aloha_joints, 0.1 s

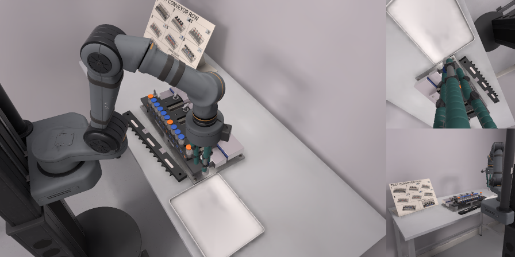R joints 18 14 5 113 -20 72 20, 453 -200 996, 1 -1 -100, -95 -31 -1, 26. Torso joints 709. Base. Camera 209 -660 1746, 27 60 -75, 92 -40 1
[0.312, 0.245, 0.090, 1.967, -0.352, 1.261, 0.350, 0.20, 0.709, 0.000, 0.000, 0.000]

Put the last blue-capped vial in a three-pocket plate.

[0.197, 0.226, -0.008, 2.034, -0.366, 1.313, 0.463, 0.18, 0.709, 0.000, 0.000, 0.000]
